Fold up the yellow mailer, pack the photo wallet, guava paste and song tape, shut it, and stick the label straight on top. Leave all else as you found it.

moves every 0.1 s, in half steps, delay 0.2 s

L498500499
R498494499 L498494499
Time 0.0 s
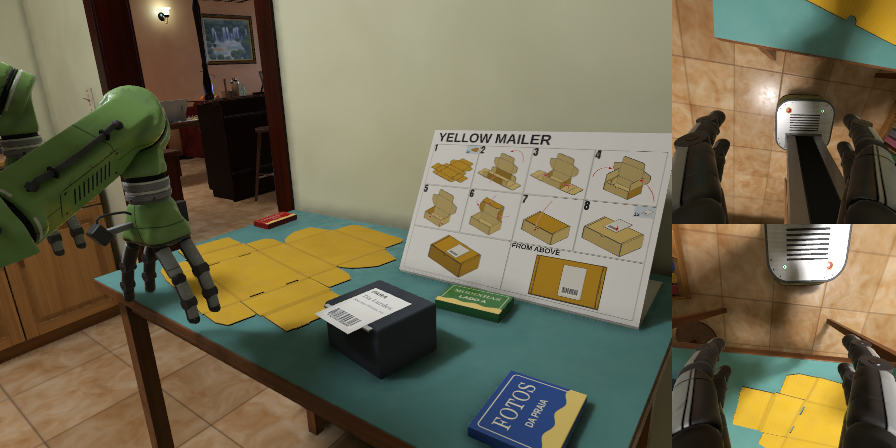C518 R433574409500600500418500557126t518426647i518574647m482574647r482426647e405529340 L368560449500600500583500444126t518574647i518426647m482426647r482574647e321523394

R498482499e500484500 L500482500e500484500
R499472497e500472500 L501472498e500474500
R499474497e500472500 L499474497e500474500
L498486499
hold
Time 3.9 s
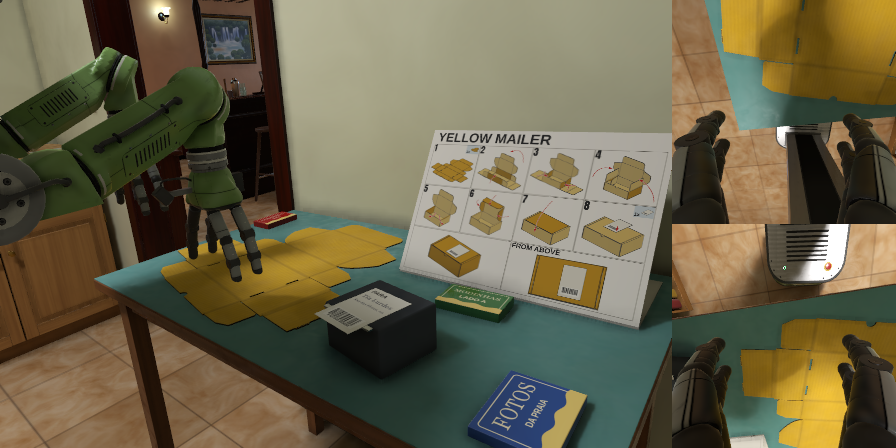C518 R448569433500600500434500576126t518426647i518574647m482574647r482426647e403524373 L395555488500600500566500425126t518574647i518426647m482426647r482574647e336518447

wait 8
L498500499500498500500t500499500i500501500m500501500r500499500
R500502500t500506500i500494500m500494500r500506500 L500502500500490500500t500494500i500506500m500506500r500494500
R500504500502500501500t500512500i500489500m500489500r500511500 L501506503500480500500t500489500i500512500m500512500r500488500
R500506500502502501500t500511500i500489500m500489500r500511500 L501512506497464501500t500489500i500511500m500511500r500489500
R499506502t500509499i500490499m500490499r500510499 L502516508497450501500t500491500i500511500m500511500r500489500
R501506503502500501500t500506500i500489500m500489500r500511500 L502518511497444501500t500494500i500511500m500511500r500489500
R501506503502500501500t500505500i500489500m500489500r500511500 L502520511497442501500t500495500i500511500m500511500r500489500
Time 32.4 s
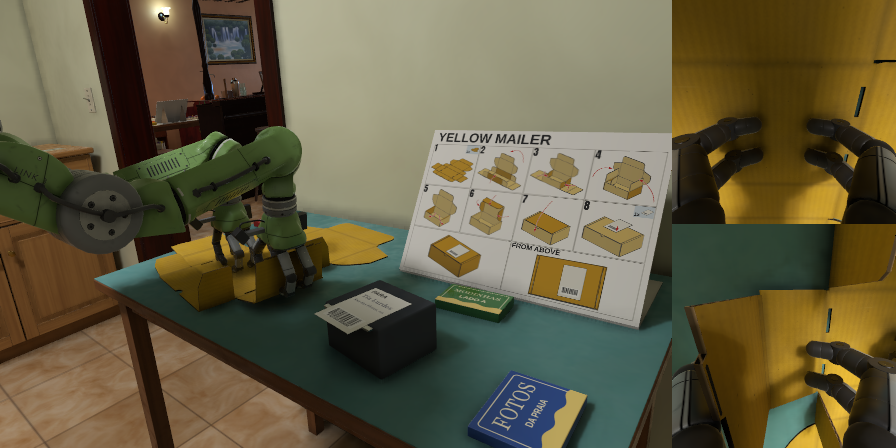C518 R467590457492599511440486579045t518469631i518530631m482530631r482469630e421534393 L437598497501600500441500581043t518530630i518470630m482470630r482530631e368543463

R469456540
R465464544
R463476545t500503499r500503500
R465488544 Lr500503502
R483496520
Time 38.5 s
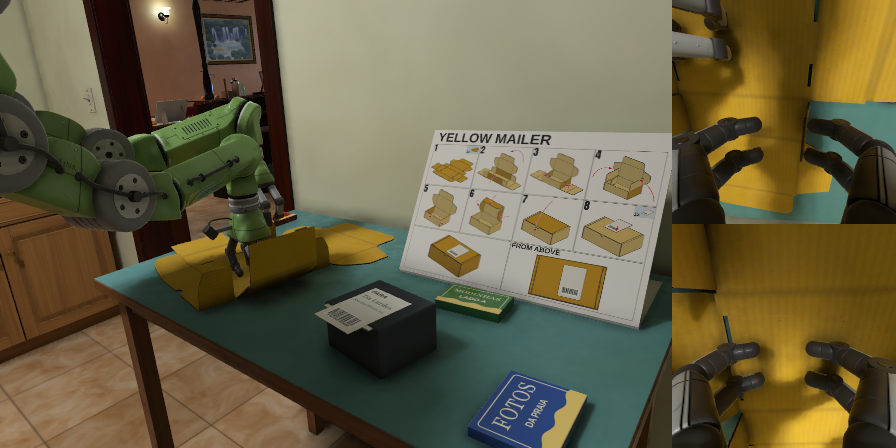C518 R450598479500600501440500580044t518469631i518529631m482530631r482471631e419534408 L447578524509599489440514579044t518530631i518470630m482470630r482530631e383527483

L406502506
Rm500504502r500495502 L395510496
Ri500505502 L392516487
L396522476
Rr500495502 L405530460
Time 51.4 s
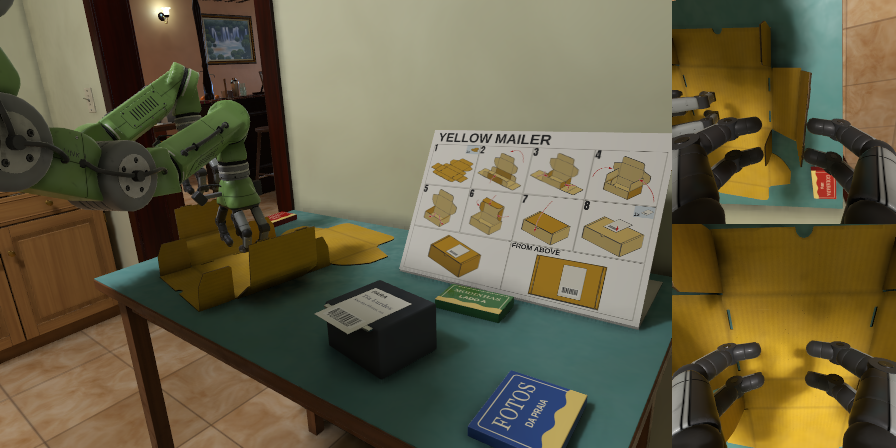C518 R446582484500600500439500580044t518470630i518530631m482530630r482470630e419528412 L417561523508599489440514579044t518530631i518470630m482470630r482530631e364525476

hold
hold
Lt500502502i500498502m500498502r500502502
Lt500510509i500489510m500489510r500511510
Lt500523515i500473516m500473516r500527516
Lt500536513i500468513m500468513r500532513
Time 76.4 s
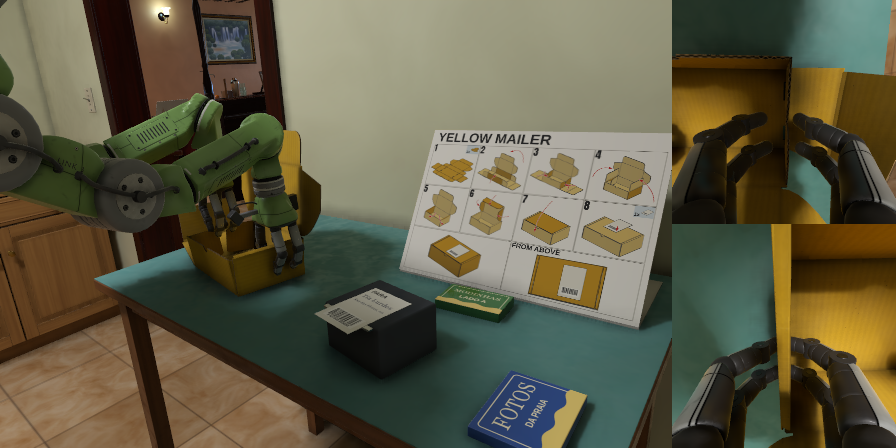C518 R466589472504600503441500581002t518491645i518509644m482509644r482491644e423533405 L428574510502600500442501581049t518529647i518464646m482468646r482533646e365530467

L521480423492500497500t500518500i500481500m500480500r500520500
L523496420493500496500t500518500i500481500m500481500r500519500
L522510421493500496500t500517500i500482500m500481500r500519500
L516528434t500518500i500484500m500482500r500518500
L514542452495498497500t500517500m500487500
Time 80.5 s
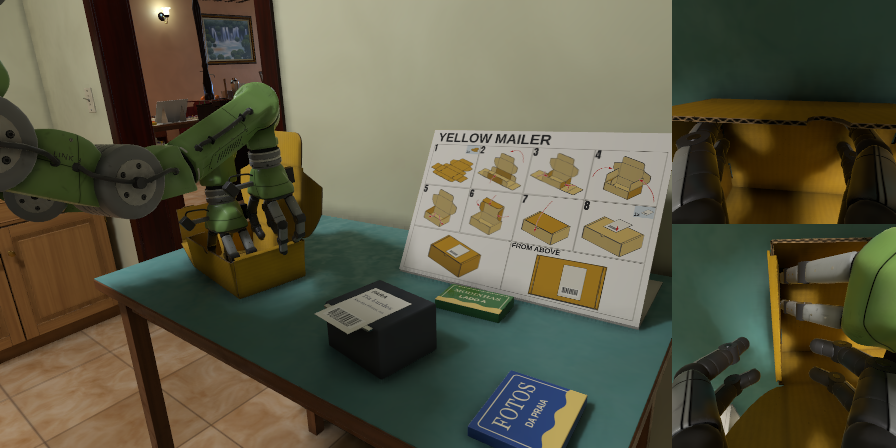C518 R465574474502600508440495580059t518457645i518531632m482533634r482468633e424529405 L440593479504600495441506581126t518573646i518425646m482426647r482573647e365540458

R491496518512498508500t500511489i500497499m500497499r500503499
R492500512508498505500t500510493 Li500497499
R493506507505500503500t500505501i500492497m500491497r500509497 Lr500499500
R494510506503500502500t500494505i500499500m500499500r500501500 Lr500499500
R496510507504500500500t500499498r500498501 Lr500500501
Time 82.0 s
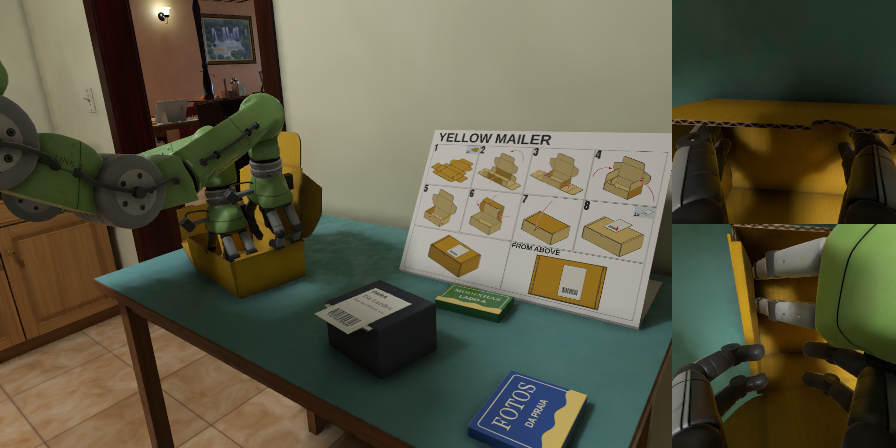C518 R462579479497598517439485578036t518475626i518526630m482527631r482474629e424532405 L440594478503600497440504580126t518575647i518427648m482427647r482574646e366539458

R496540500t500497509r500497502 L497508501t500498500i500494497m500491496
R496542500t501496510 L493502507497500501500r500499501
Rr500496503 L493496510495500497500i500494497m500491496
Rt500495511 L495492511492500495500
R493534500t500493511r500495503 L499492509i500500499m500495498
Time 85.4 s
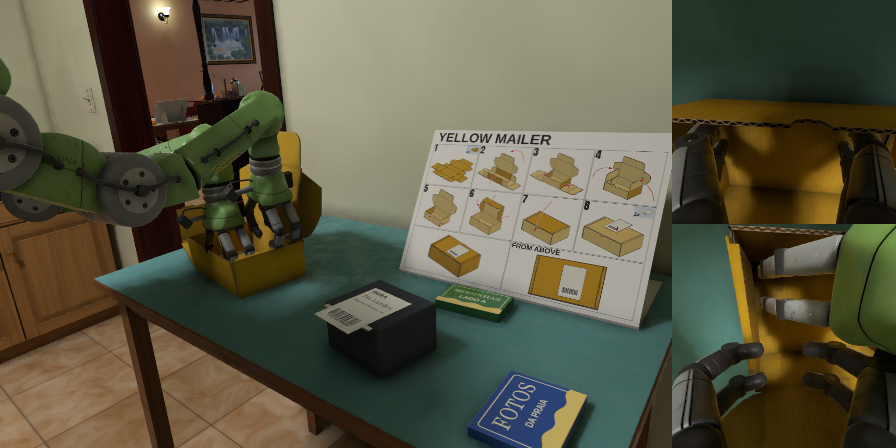C518 R462578480496599516440485578037t518473630i518526630m482527631r482473631e424531406 L437591481505600494440508580125t518571647i518430647m482430647r482570648e363539458

L489406524498500499500t500494500i500511500m500512500r500490500
L482414543497500498500t500495500i500511500m500512500r500489500
Re494516487 L473436568495500497500t500495500i500511500m500512500r500488500e496458524
L466458590494500494500t500493500i500512500m500512500r500489500
L462468599495500492500t500492500i500512500m500512500r500488500
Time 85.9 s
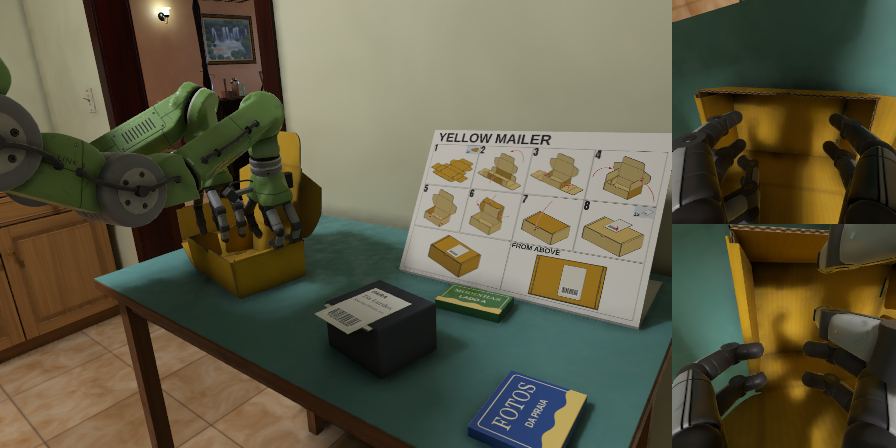C518 R462578480496599517440484578037t518473630i518526630m482527631r482473631e424532406 L433569489508599492440511580092t518557647i518449647m482450647r482553647e363530462

L462472599495500492500t500491500i500512500m500512500r500488500
L462474599495500492500t500491500i500512500m500512500r500488500
L462476599495500492500t500491500i500512500m500512500r500488500
L462484599491500492500t500492500i500512500m500512500r500488500
L463492602488500490500t500489500i500512500m500512500r500488500
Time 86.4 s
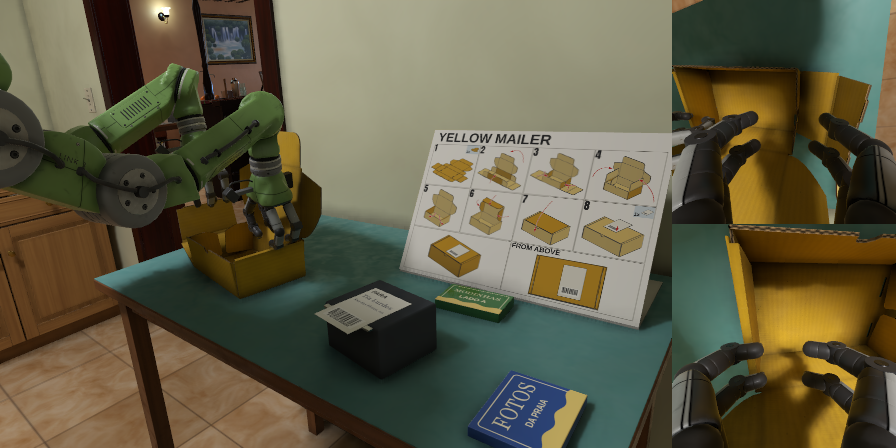C518 R462578480496599516440485578038t518473630i518526630m482527631r482473631e424532406 L423560515516598486442521579061t518543647i518467647m482468647r482535647e362524474

L463506605486500489500t500488500i500512500m500511500r500487500
L467522595486502489500t500487500i500506500m500506500r500494500
Rt500494506 L480556561491500492500t500487500i500505500m500504500r500494500
L495590523498500496500t500493498i500510497m500509497r500490497
L507600497t500481492i500529487m500528487r500470487
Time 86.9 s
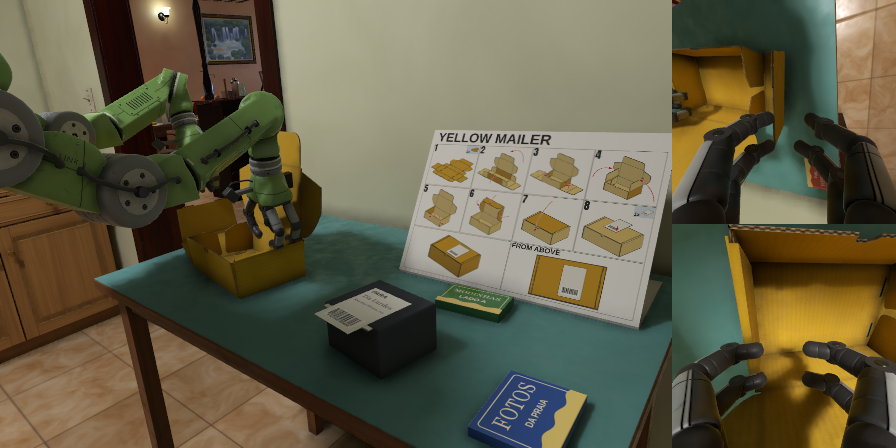C518 R462578480496599516440485578038t518472630i518526630m482527631r482473631e424532406 L413564542526593473446537575025t518523647i518482647m482483647r482519647e362520492

L515586484503498499500t500495500i500499500m500499500r500501500
L525556469t500493499i500505498m500506498r500494498
L533522457t500504503i500486505m500490503r500509503
L535490453m500492503
Rt499494506 L533472457
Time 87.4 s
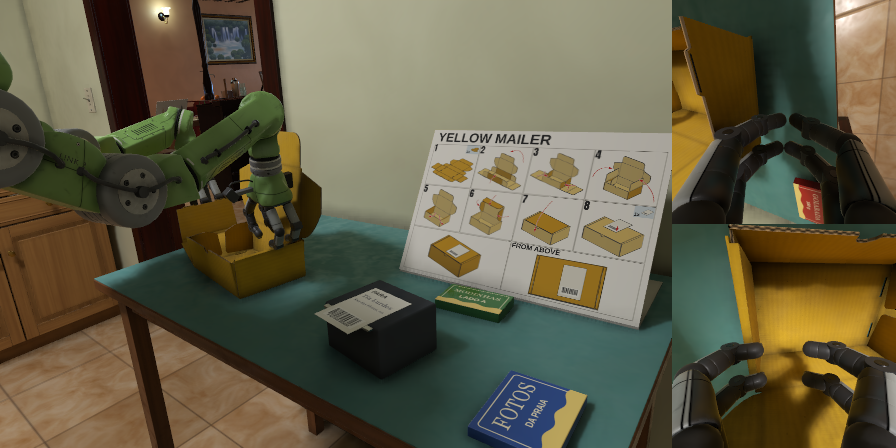C518 R462578480496599516440485578038t518473630i518526630m482527631r482473631e424532406 L417582538527592473446538575001t518512645i518494643m482493643r482507644e362529488

L532472461m500496501r500504501
L531480463i500497501
L529486462
Rt500494506 L528492464
L528496468
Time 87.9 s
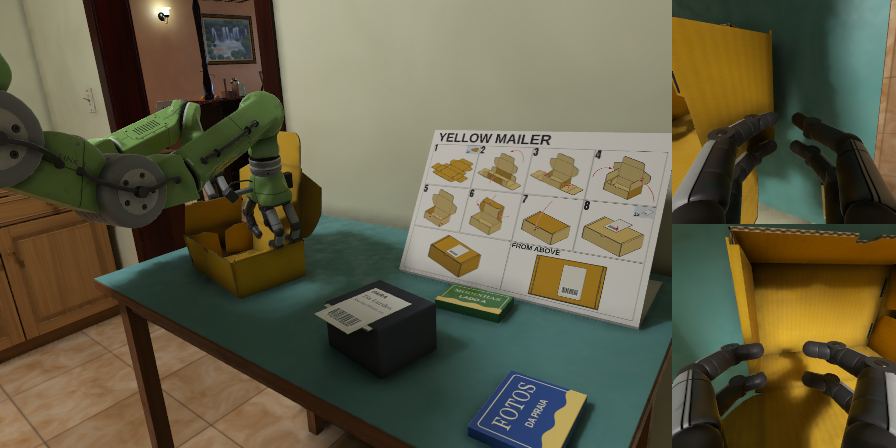C518 R462578480496599516440485578037t518473630i518526630m482527631r482473631e424532406 L425576527527593474446537575015t518516647i518485646m482484646r482516646e364530482

L524500470i500497501
L521502475
L519506479
L514508483
Rt500495506 L510510488i500494502
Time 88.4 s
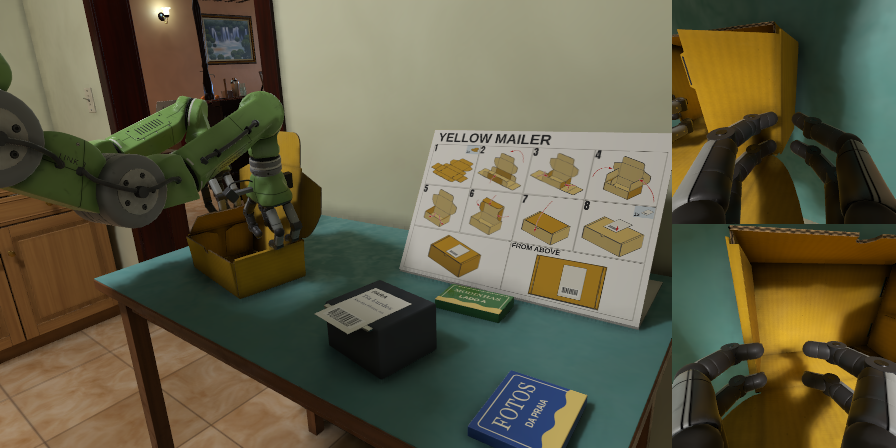C518 R462578480496599516440485578037t518473630i518526630m482527631r482473631e424532406 L431575519527593473446537575013t518516647i518487645m482484646r482516646e365531479

L509514489i500492503
Rt501495506 L508514491i500490504
L506516494503500502500i500489505
L505516496507500504500i500491504
Rt500494506 L502516497509498508500
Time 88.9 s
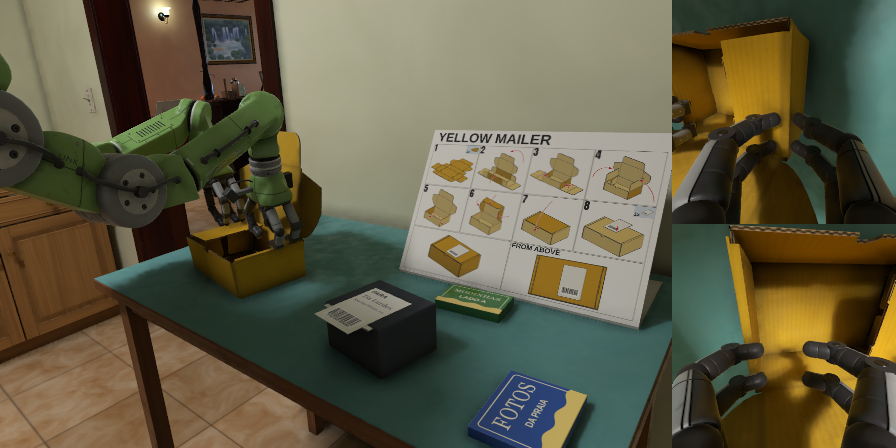C518 R462578480496599516440485578037t519474630i518526630m482527631r482473631e424532406 L433577517526593474446537576017t518516647i518482647m482484646r482516646e366532477

L501516498511498509500i500499501
L501518498513500509500i500502499
L501520498514500511500i500505498
L501522498515498514500i500506498
L501522498519498515500i500506498m500502501
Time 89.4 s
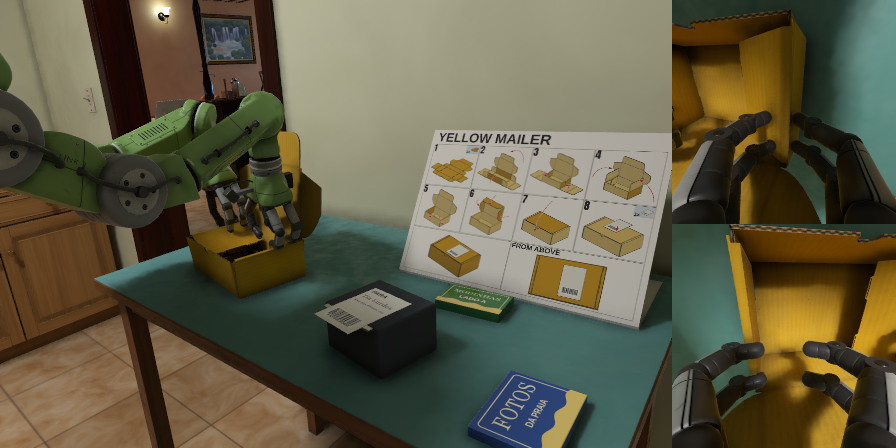C518 R462578480496599516439485578037t519474630i518526630m482527631r482473631e424532406 L433579516520596483443526578021t518516647i518479648m482483646r482516646e367533475

Rt500493506 L501524498519498515500
R498524496 L501526498516500513500i500505499
R498518496 L501528498514500511500m500502500r500499500
R497510493 L501528498514498511500
R497496493 L500526500m500502499r500498500
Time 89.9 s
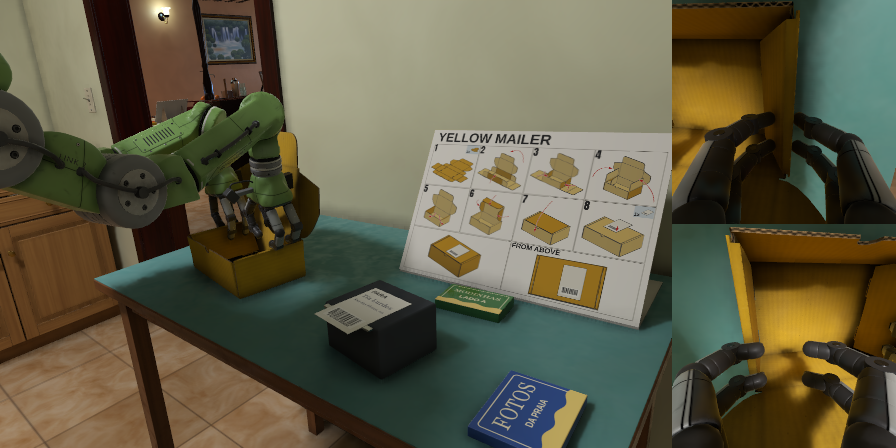C518 R462578480496599517440484578037t519474630i518526630m482527631r482473631e424532406 L433584516509600497440507580018t518517647i518483646m482483647r482517647e368534471

R499486494 L497524501505500503500t500498500
R499486494t500495502 Li500504500m500503499
Rt500498500 Lm500504499
Rt500504496 L494510501t500497499i500506499r500497499
Rt500505496 Li500506499m500505499r500496499
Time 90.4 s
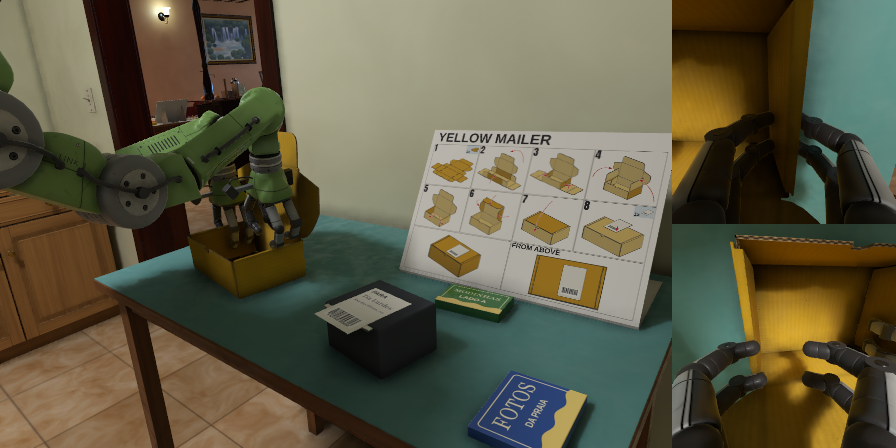C518 R462576479495598518440483578043t519467635i518526630m482527631r482473631e424532405 L434588516505600503440500580019t518518647i518482647m482482647r482518647e369535470

Rt500504497 Lt500496499
Li500507499r500496499
R499500502t500501499
Lt500496499m500506499r500495499
R499500502 Lt500495498
R499500502 Li500508498m500506498
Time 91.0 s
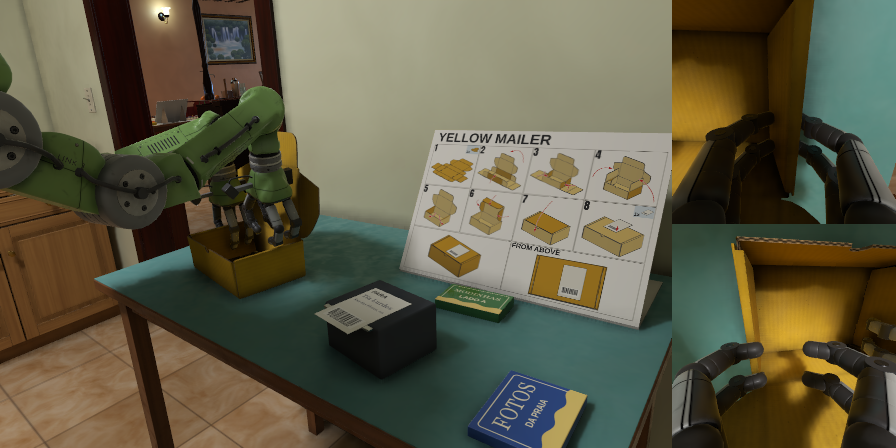C518 R462576479495598518440482578037t518473630i518526630m482527631r482473631e424532405 L434588516505600503440500580019t518517647i518482647m482483647r482517647e369535470

Lr500495498
Lt500495498m500507498r500494498
R498494499t500495501i500506501m500506501r500494501 Lt500485494i500521492m500521492r500479492
R498486499t500491506i500512508m500512508r500489508 L494508501t500474487i500537480m500536480r500463480
R492482502498500499500t500488512i500516515m500516515r500484515 L493506503t500465478i500548466m500547466r500453466
R482482502t500484514i500513512m500512512r500488512 L493506503i500546467m500546467
R467482503496500500500t500483509i500516507m500516507r500484507 L496500502t500472482i500536474m500537474r500461471
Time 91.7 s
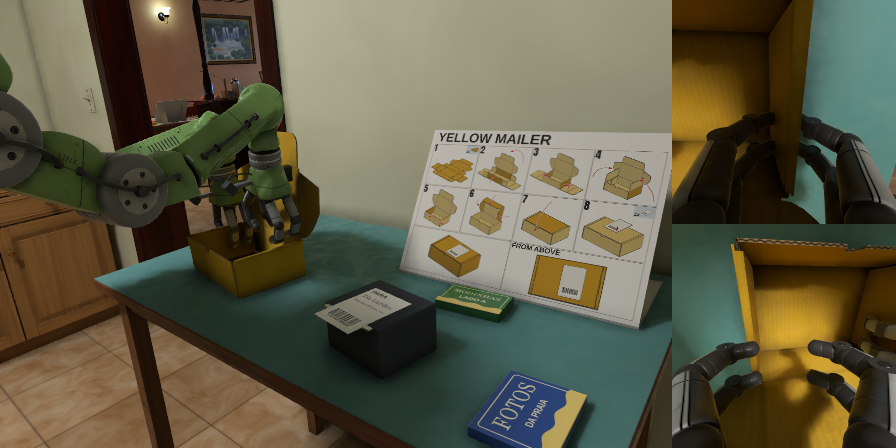C518 R461574479495598518440483578059t519464638i518539639m482539640r482461640e424531405 L434589516504600503440500580001t518510644i518492643m482492643r482509644e368535470

R453482503494500501500t500483504i500517503m500517503r500483503 Lt500473483
R442488505493500500500t500482500i500519501m500519501r500481501 L497498501
R437494509493500500500t500481499i500518500m500518500r500482500
R437500509492500502500t500485500i500514500m500514500r500486500
R444508506492500502500t500491500
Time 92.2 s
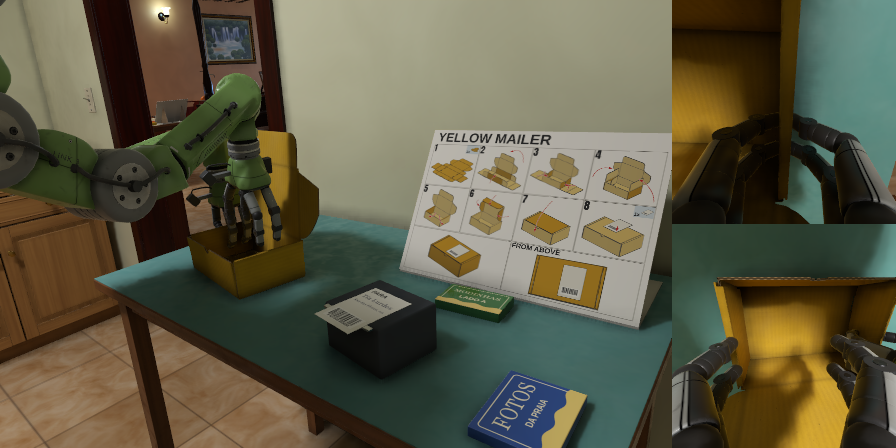C518 R449570481496599513440487579116t519434647i518566647m482566647r482434647e419530406 L433589517504600503440500580002t518510644i518492644m482491644r482510644e368535470

R449518505494500501500m500503500r500497500
R453526506494498501500t500500499
R466534504t500501500e488504500 Le502502501
R483544501
R494550498
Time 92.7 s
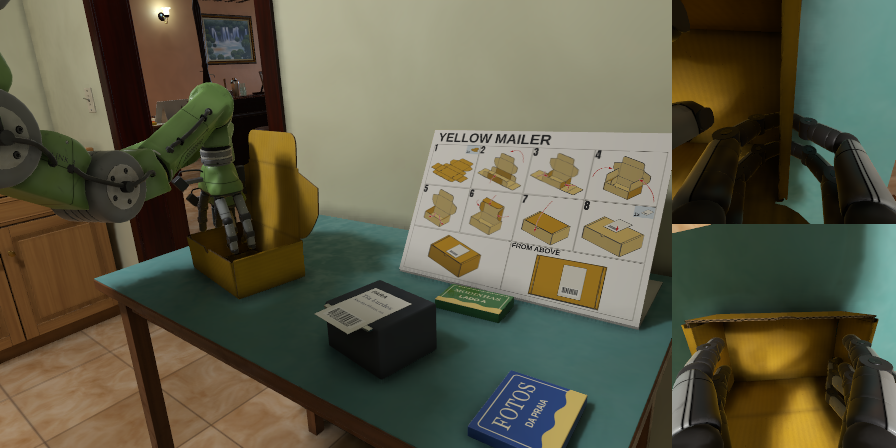C518 R436576483495600507439492579126t519426646i518574647m482574647r482426647e415530408 L433589517504600503440500580002t518510644i518492644m482491644r482510644e368535470

R497550501
R495546504
R494542506
R491534511
R485518516
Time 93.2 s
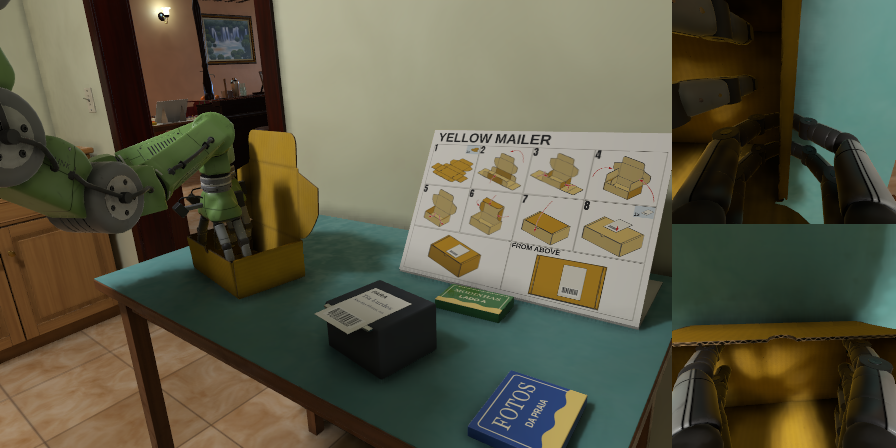C518 R434589484494600506439492579126t519426647i518574647m482574647r482426647e415535407 L433589517504600503440500580002t518510644i518492644m482491644r482510644e368535470

R484508518
R486506515
R492508509
R495512504
R497512501r500501500
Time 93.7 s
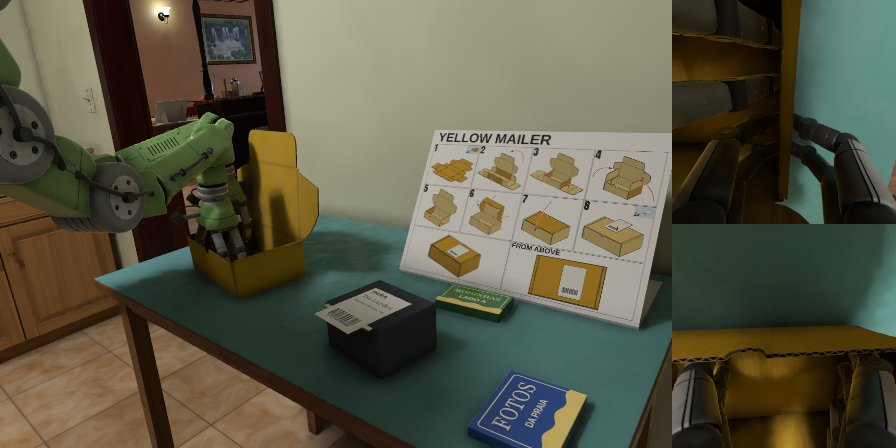C518 R431593489495600507439491579126t519426647i518573647m482573647r482425647e414535410 L433589517504600503440500580002t518510644i518492644m482491644r482510644e368535470

R498510499500500500500i500502499
R499510497m500504498r500503501
Ri500503499
Rt499503501i500504498r500504501 Lt500472482i500537474r500460470
Rm500505497 Lt500480489i500528483m500529483r500463475
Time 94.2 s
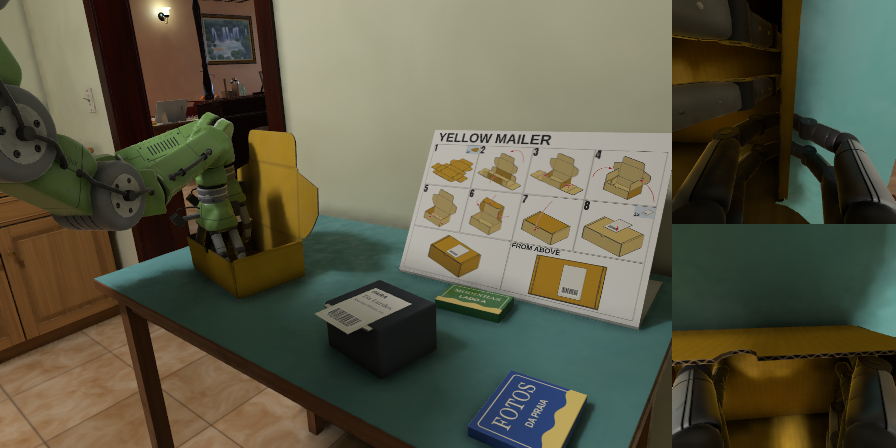C518 R431593489496600505440493580126t519425646i518572647m482572647r482425646e414534411 L433589517504600503440500580003t518510644i518491644m482491644r482510644e368535470

Rt499503501i500504498r500504501 Lt500494499i500513496m500514496r500483494
Ri500505499m500506498r500504502 Lt500526509i500475509m500476509r500518507
Rt499503501i500505498r500504502 Lt500552505i500444505m500444505r500555504
Rm500506498r500504502 Lt500554500r500552502
Rt500503502 Lt500534495i500463496m500463496r500537497
Ri500505498 Lt500516496i500479495m500479495r500522495
Rm500506497 Lm500488496
